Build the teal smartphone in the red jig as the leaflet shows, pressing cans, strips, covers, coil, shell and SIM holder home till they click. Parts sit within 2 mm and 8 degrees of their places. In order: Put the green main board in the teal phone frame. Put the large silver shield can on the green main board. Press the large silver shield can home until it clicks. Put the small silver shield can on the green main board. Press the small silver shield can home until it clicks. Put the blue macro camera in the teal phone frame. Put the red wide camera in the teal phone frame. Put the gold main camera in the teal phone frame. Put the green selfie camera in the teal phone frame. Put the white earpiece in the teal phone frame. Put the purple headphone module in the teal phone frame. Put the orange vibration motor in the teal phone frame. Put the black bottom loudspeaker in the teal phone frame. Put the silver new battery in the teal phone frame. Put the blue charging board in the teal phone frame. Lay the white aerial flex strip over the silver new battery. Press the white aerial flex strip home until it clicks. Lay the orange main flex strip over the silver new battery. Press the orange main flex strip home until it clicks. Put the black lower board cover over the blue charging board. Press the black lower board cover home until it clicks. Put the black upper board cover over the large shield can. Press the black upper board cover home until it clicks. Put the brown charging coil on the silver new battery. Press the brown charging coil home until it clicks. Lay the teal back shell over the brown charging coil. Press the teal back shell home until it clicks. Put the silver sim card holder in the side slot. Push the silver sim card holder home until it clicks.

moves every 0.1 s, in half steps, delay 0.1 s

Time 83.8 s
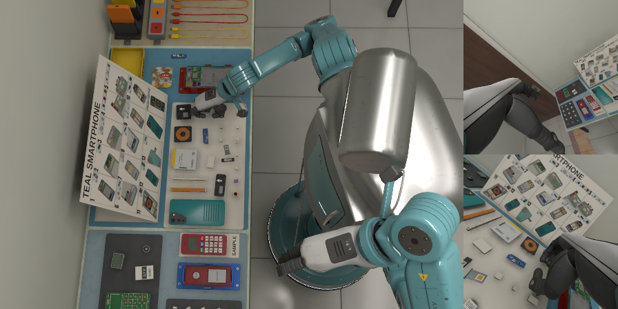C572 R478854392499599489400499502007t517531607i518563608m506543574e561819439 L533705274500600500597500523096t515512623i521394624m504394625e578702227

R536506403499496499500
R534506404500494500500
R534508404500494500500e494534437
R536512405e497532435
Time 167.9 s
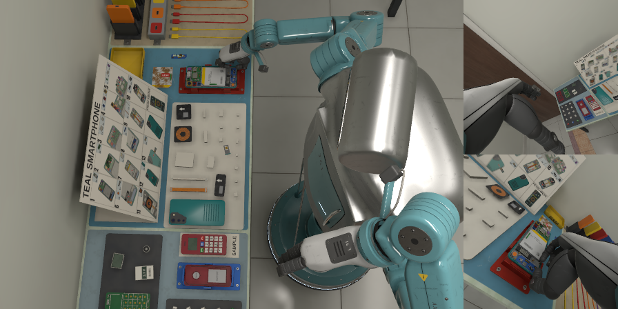C572 R495859442503600503401503512007t518531607i518563608m506543574e589807442 L533705274500600500597500523096t515512623i521394624m504394625e578702227

R495492491500494500500t500503500i500497500
R490484480500488500500t500501499i500499499
R481484461499478501500t500504498i500497498m500500499
R470486443496470501500t500502500i500499500m500500501
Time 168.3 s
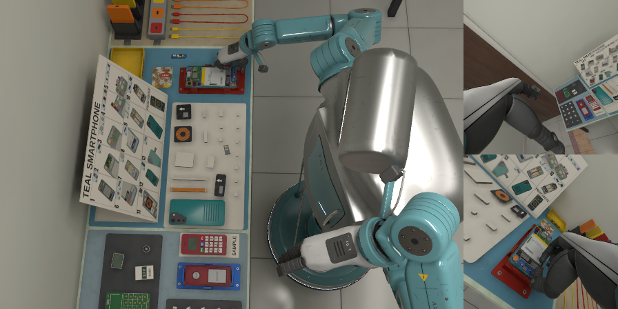C572 R493857437503600503400503503004t518533606i518561607m506543574e587806444 L533705274500600500597500523096t515512623i521394624m504394625e578702227

R458488424496462501500t500501500i500498500m500500499
R452492411496458501500t500503499i500496499m500500497
R449494406494454503500t500500501i500499500m500500501
R448498404493452501500t500499500i500499500m500500501
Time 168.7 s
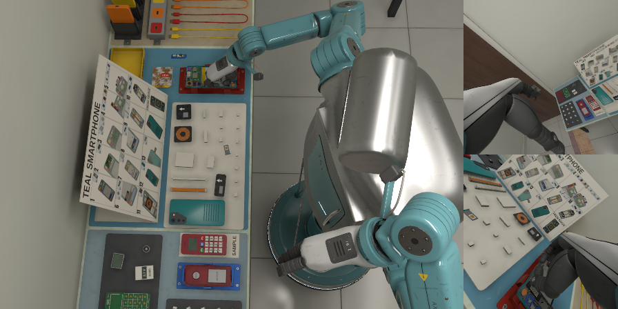C572 R482855419501600500404501473000t518536606i518558607m506543572e573806450 L533705274500600500597500523096t515512623i521394624m504394625e578702227

R448500404493452501500t500502499i500497499m500501500
R449500406493454501500t500499500i500500501m500501501
R449502406493454501500t500503499i500498499m500500499e399510487
R446504405493454498500t500499501i500501501m500500501e400520470
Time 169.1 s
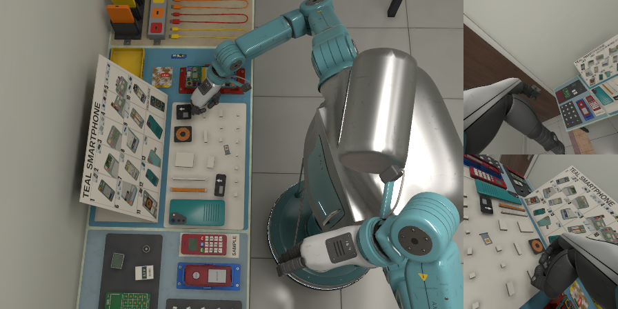C572 R471855399501600496419499442000t518536605i518558607m506544573e551806452 L533705274500600500597500523096t515512623i521394624m504394625e578702227

R446506405493454498500m500500501
R445510404493454498500
R447512403493454498500
R448510404493454498500
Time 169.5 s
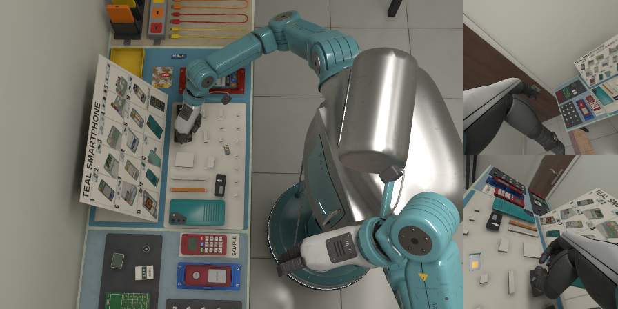C572 R460857378505600493444497417001t518535606i519558608m506544574e530812440 L533705274500600500597500523096t515512623i521394624m504394625e578702227

R450510410493456498500
R452512417494458500500
R460514429496464498500
R467516440496472498500
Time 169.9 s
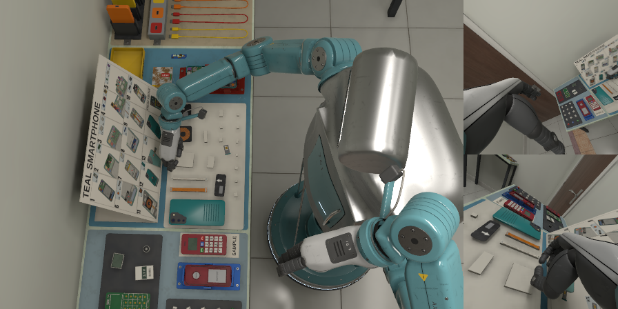C572 R450860360509599491472494404001t518535606i519558608m506544574e512813421 L533705274500600500597500523096t515512623i521394624m504394625e578702227

R475516455497478500500
R482516468500482500500
R488516481500488500500
R493512493500494500500
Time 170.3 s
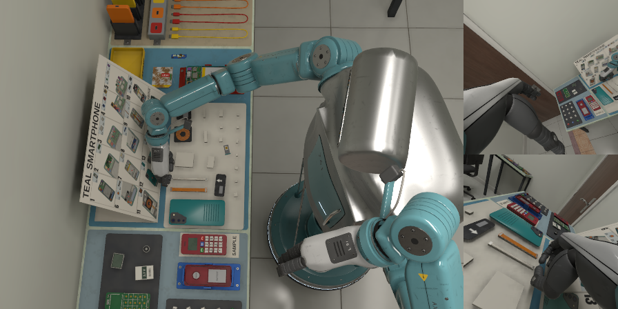C572 R446863352511599492485493401001t518535606i519558608m506544574e505811410 L533705274500600500597500523096t515512623i521394624m504394625e578702227

R499506499
R500500500500500500500
R500500500
hold
R500502500
R503508497
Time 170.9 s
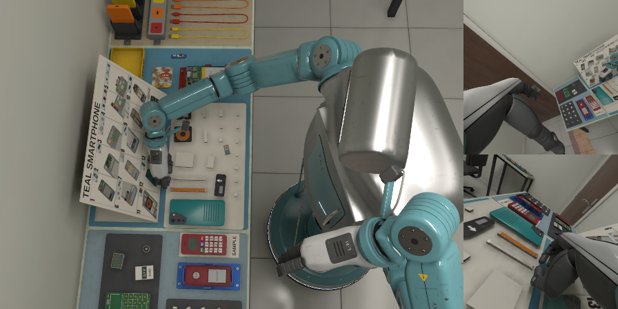C572 R445864352511599492486493401001t518535606i519558608m506544574e504811409 L533705274500600500597500523096t515512623i521394624m504394625e578702227

R506516495
R506522495500498500500
R504522496
R503514497
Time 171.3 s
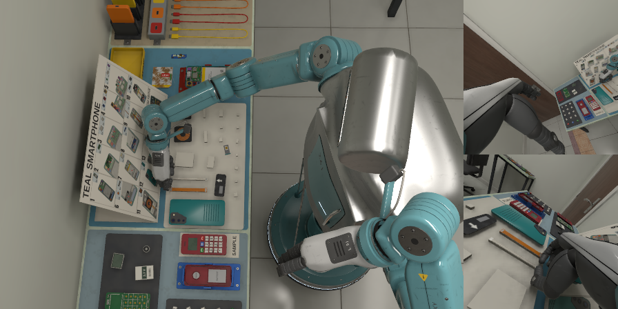C572 R446868351512599492487493401001t518535606i519558608m506544574e505812408 L533705274500600500597500523096t515512623i521394624m504394625e578702227

R500508500
hold
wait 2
Rt500505500i500495500
hold
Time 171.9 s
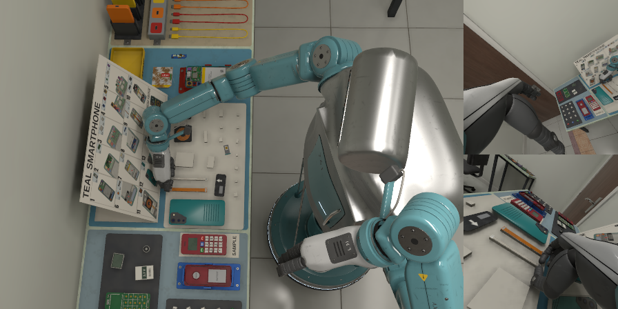C572 R446869351512599492487493401001t518535606i519558608m506544574e505812407 L533705274500600500597500523096t515512623i521394624m504394625e578702227

Ri501495500
Rt500500499i500499499
Rt501502497i501497497m500500498
Rm500500497
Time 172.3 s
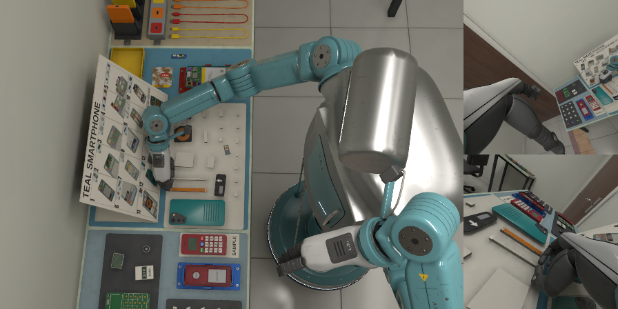C572 R446869351512599492487493401000t518537607i519556608m506544574e505812407 L533705274500600500597500523096t515512623i521394624m504394625e578702227

Rt500504498i500496498m500500497
R501496499i500497499m500500497
R501488499m500500497
R500480500m500500497
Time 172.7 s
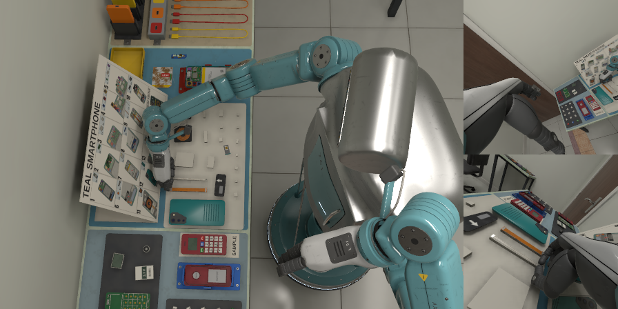C572 R447868351512599492487493401000t518537606i519555608m506544570e505812408 L533705274500600500597500523096t515512623i521394624m504394625e578702227

R499478501
R499482501m500500497
R500488500
hold
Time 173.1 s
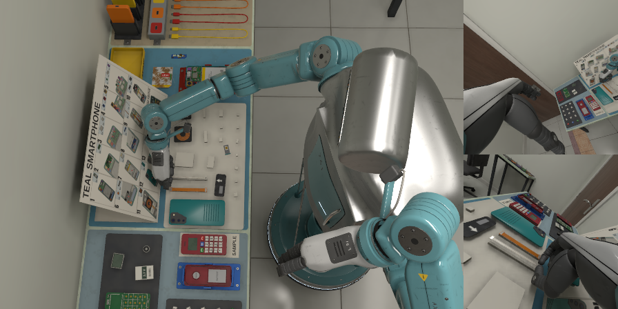C572 R446864351511599492487493401000t518537606i519555608m507544566e505811409 L533705274500600500597500523096t515512623i521394624m504394625e578702227

Rm500501498
hold
hold
R501492507
R503484519
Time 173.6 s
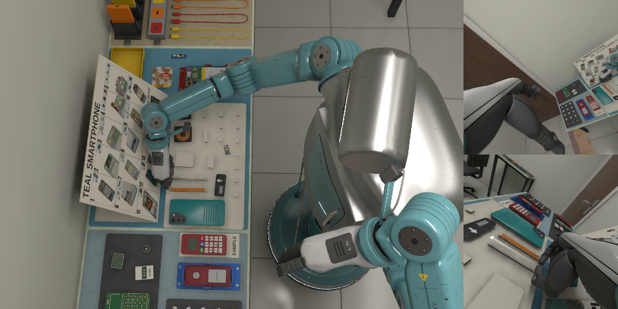C572 R447864351512599492487493401000t518537606i519555608m507545564e505811410 L533705274500600500597500523096t515512623i521394624m504394625e578702227

R508480539
R511480557
R516482577499500499500
R521486592
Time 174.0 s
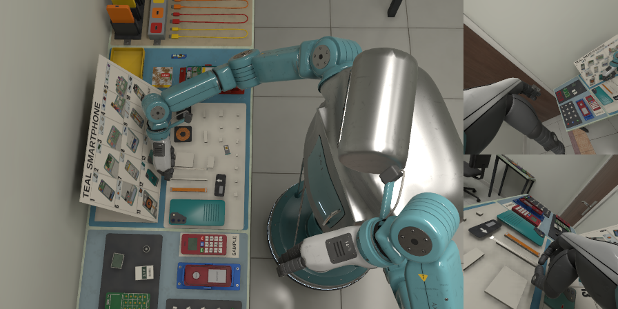C572 R449859361511599492487493401000t517537606i519555608m507545564e509811419 L533705274500600500597500523096t515512623i521394624m504394625e578702227

R522488599
R521490600
R521492600
R522494599
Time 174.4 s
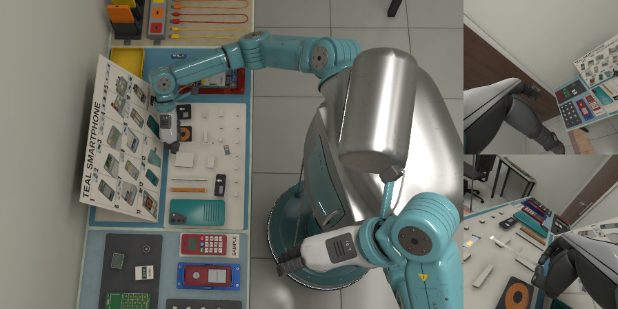C572 R453857382512599491487493401000t517537606i519555608m507545564e516808433 L533705274500600500597500523096t515512623i521394624m504394625e578702227

R522496599
R521498600500500497500
R519500599
R519502599
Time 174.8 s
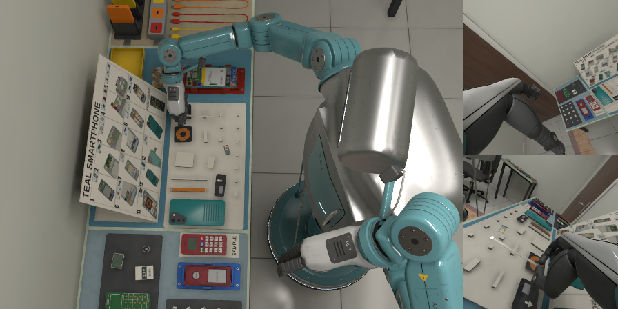C572 R458856403513599491486492401000t517537606i519555608m507545564e522804443 L533705274500600500597500523096t515512623i521394624m504394625e578702227

R521504600
R522506599
R520506593
R516508586
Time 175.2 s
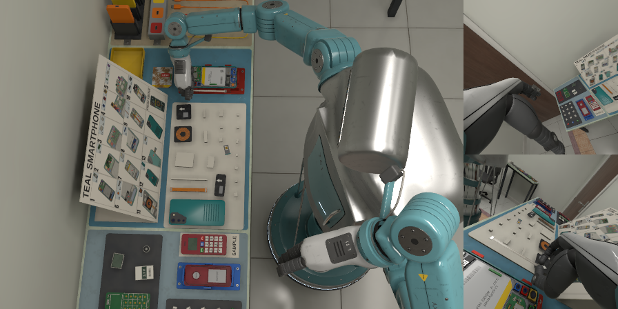C572 R463857425513599490486492401000t517537606i519555608m507545564e525799448 L533705274500600500597500523096t515512623i521394624m504394625e578702227

R516512574
R513512561
R510514547501500499500
R507514534
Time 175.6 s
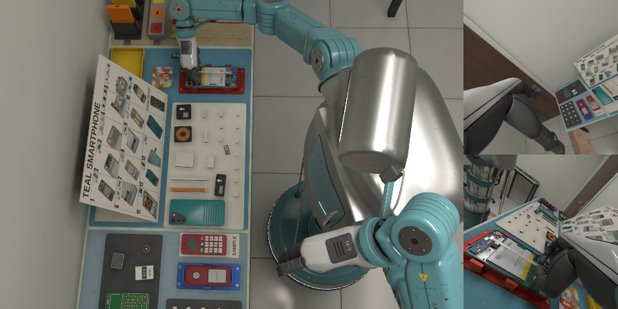C572 R466860440513599490486492401000t517537606i519555608m507545564e524797449 L533705274500600500597500523096t515512623i521394624m504394625e578702227

R505514520
R502510509
R500506503
hold
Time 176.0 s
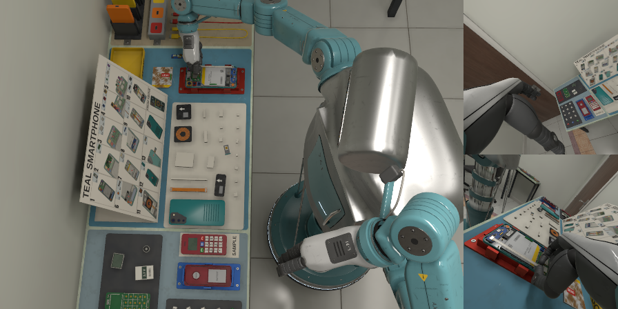C572 R467862443513599491486493401000t517537606i519555608m507545564e523797448 L533705274500600500597500523096t515512623i521394624m504394625e578702227

hold
hold
R500500497500504500500
R500498497500504503500
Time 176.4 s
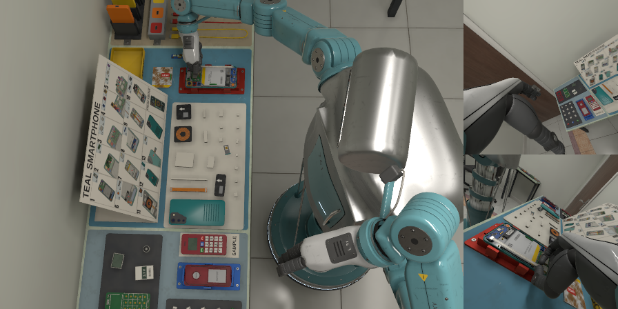C572 R467863443513599491485493401000t517537606i519555608m507545564e523797448 L533705274500600500597500523096t515512623i521394624m504394625e578702227

R499500499
R500506500
hold
R500504500
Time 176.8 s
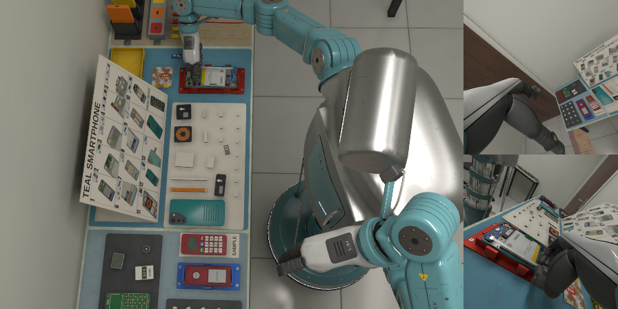C572 R467863443512599491485493401000t517537606i519555608m507545564e524798448 L533705274500600500597500523096t515512623i521394624m504394625e578702227

hold
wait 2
R500498500
R499494499
R499496496500498497500
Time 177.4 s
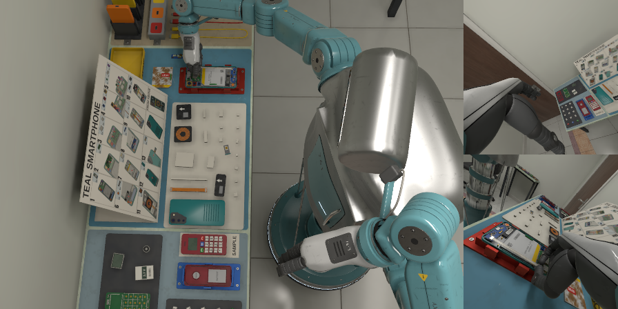C572 R467863443512599491485493401000t517537606i519555608m507545564e524798448 L533705274500600500597500523096t515512623i521394624m504394625e578702227

R499500493502496496500
R497504494502498496500
R499506499
R500506500t501504497i500498499
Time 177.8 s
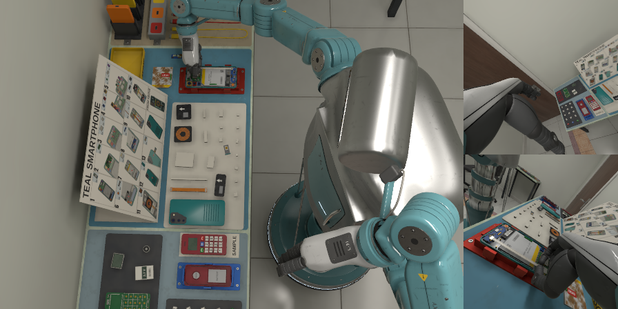C572 R467863442515599492486494401000t517537606i519555608m507545564e522798447 L533705274500600500597500523096t515512623i521394624m504394625e578702227

hold
R500502500
hold
hold
